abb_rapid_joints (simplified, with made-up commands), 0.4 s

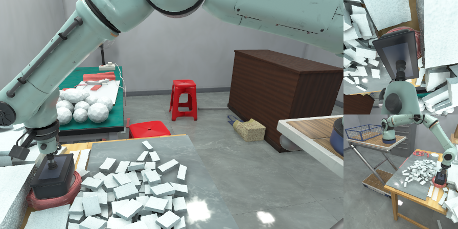R joints 16 71 4 60 -5 49 -102, 929 -304 85, 0 0 -100, 100 0 0, 0. Camera 735 216 447, -19 -89 -41, -98 20 2
MoveAbsJ [16.2,70.9,3.7,60.4,-4.8,48.8,-101.7], v10, fine, tool0;
g_MoveTo 0.0;

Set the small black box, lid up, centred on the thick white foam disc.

g_MoveTo 40.0;
